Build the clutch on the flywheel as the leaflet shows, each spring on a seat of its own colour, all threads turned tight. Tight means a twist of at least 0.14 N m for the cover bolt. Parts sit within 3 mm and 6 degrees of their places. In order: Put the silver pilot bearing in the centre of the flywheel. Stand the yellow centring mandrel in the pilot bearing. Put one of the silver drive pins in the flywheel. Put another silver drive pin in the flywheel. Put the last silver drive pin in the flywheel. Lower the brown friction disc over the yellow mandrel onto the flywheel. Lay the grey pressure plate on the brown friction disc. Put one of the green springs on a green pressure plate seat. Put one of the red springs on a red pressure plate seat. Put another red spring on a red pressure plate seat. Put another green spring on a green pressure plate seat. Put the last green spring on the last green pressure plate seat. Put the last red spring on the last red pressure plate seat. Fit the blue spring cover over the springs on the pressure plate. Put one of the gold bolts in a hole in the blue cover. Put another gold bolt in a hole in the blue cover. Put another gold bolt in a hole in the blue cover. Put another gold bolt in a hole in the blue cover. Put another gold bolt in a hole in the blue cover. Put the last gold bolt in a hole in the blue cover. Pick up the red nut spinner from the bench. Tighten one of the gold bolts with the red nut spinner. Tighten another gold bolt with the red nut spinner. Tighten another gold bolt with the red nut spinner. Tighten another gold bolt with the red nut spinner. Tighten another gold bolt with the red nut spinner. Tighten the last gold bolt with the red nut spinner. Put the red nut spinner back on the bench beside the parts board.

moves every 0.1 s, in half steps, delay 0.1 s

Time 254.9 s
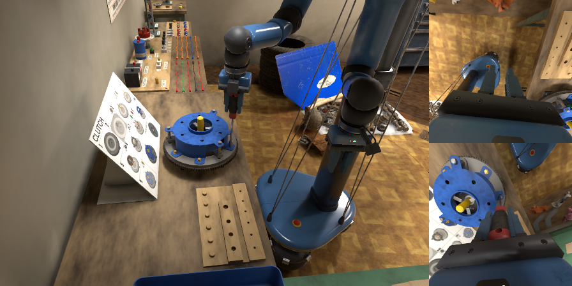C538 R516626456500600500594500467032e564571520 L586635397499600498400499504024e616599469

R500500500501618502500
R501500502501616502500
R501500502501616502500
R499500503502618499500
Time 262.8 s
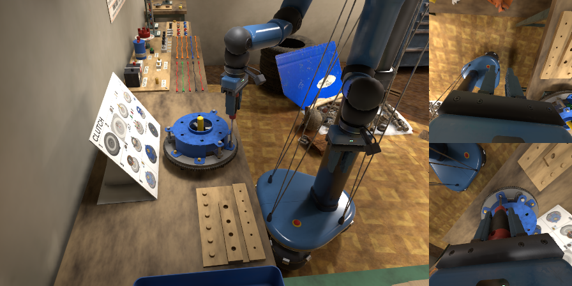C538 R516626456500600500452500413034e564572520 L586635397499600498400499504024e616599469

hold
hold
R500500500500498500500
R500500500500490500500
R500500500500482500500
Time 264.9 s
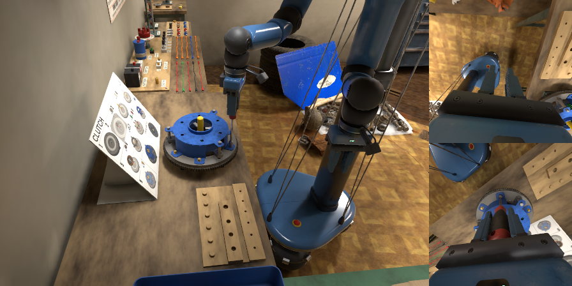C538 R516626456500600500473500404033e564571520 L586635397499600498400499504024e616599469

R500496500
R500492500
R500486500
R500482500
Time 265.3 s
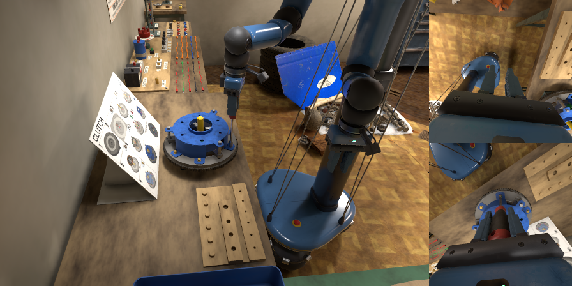C538 R516626456500600500476500403033e564572520 L585635397499600498400499504024e616599469

R503498501500500500500
R502498499500498500500
hold
hold
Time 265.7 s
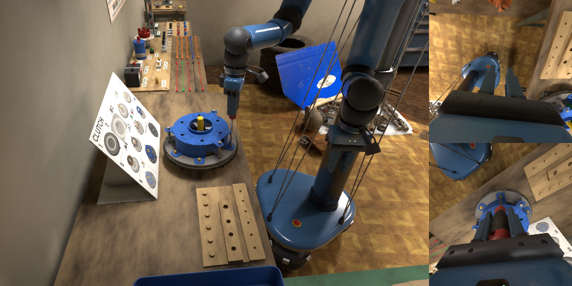C538 R516626456500600500476500403033e564571520 L586635397499600498400499504024e616599469

R500498500
hold
R500498500500500500500
R500498500500510500500
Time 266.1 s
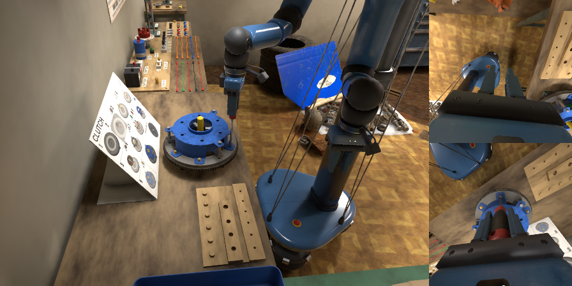C538 R516626456500600500476500403033e564571520 L585635397499600498400499504024e616599469

R500498500498518501500
R500500500498514501500
R500500500
R500494500
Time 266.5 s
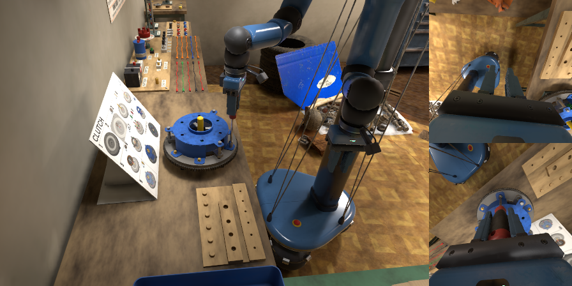C538 R516626456500600500468500405033e564571520 L586635397499600498400499504024e616599469

R500490500
R500488500500500500500
R500488500
R500488500
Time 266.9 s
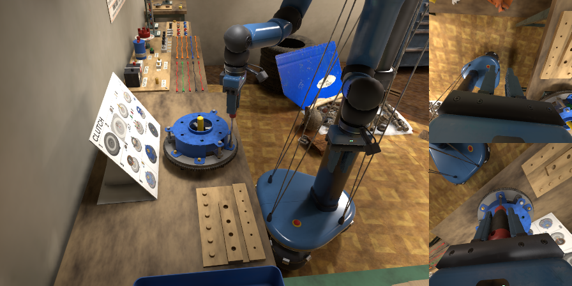C538 R516624456500600500467500406033e564571520 L586635397499600498400499504024e616599469

R500488500
R500486500
R502486499
R502490499
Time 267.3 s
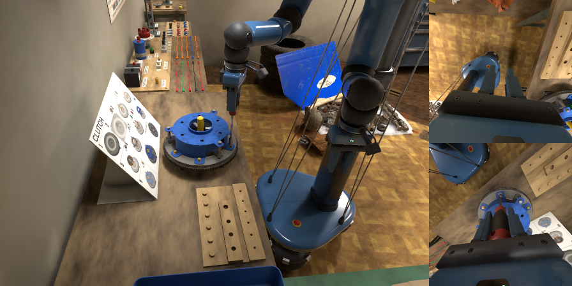C538 R516622456500600500467500406033e564571520 L586635397499600498400499504024e616599469

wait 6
R501498502
hold
hold
R501498502500494500500
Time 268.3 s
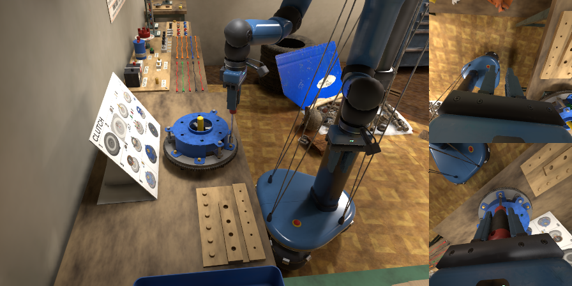C538 R516621456500600500467500406033e564571520 L586635397499600498400499504024e616599469

R504498505500458500500
R506498511500418500500
R508498521500402500500
R508498529500402500500
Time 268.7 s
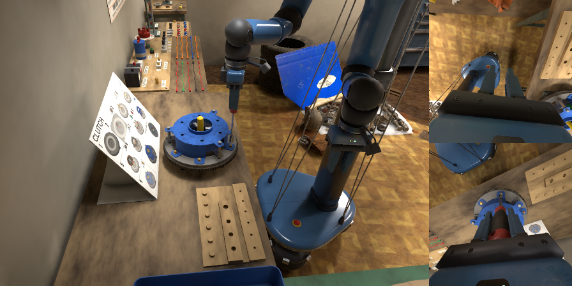C538 R516621457500600500489500401033e564572521 L586635397499600498400499504024e616599469

R509496537500402500500
R507496542500402500500
R502498546500404500500
R496498548501406502500
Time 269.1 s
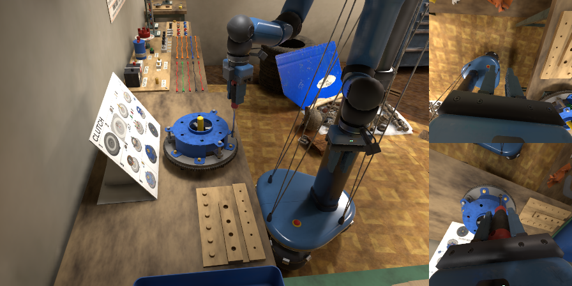C538 R518620463500600499560499420033e567578527 L586635397499600498400499504024e616599469

R491498546501406502500
R487498541502406499500
R485498535502406499500
R485496529500406500500
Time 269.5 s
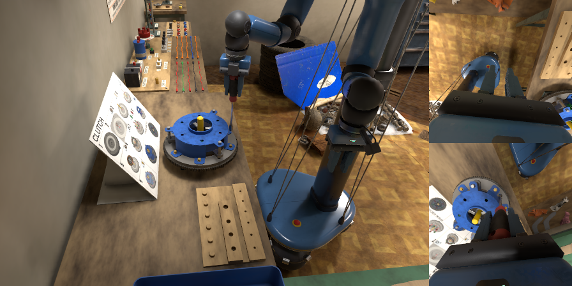C538 R516620475500600499599500488033e568582533 L586635397499600498400499504024e616599469

R489498521500404500500
R492500514500408500500
R496504508501444502500
R501506502
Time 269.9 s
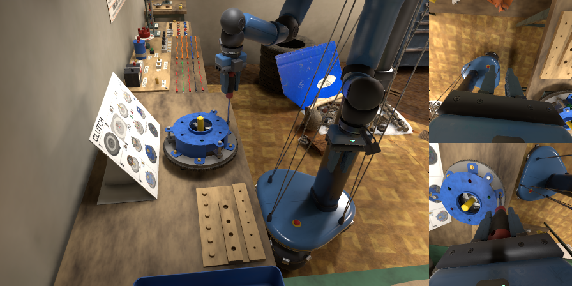C538 R513620480501600499583500556033e567583535 L586635397499600498400499504024e616599469

R502504499500496500500
hold
hold
hold
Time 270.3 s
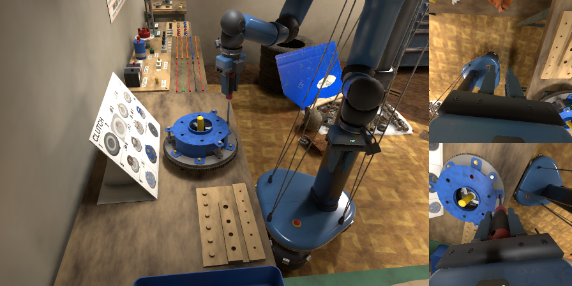C538 R513621480500600500577500563033e567583535 L586635397499600498400499504024e616599469

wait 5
R500508500500502500500
R500516500
hold
R500502500
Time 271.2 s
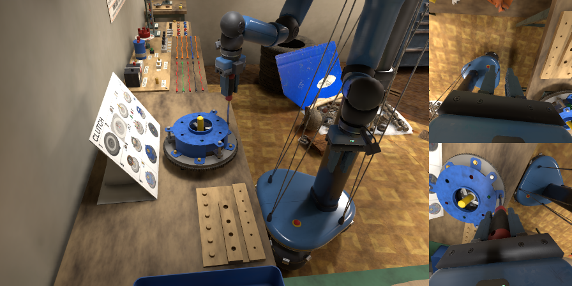C538 R513623480500600500578500562033e567583536 L586635397499600498400499504024e616599469

hold
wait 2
R500500500500502500500
R500502500500510500500
R500502500500518500500
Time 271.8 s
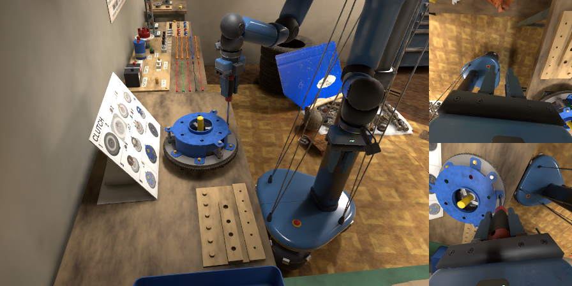C538 R513623480500600500578500562033e567583536 L586635397499600498400499504024e616599469

R502502499500526500500
R502502499498530501500
R500500500498530501500
R500500500500526500500
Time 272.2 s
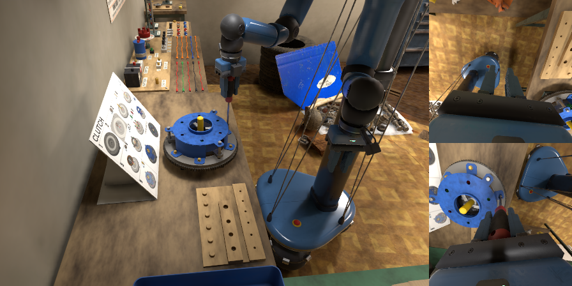C538 R513624480500600500587500549033e568583536 L586635397499600498400499504024e616599469

R500502500500516500500
R500504500
hold
hold
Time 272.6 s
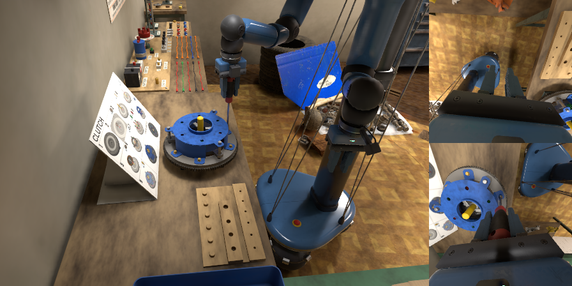C538 R513625480500600500594500535033e568584536 L586635397499600498400499504024e616599469

hold
R500498500498550501500
R500500500498600501500
R500500500500614500500
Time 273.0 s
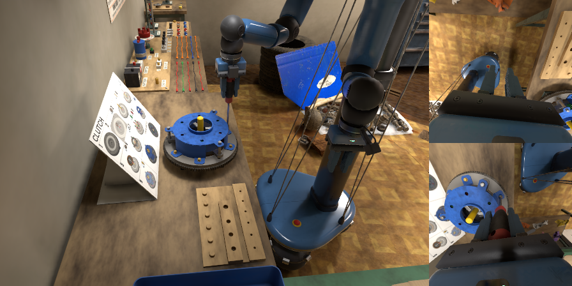C538 R513625480500600499600500509033e568584536 L586635397499600498400499504024e616599469

R500500500500616500500
R500500500500618500500
R500500500500616500500
R500500500500616500500
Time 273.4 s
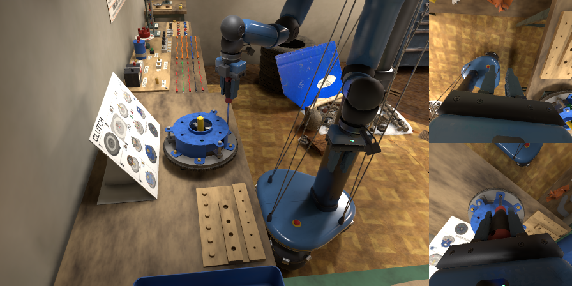C538 R513625480500600500578500437033e568584536 L586635397499600498400499504024e616599469

R500500500500618500500
R500500500500618500500
R500500500500618500500
R500500500500618500500
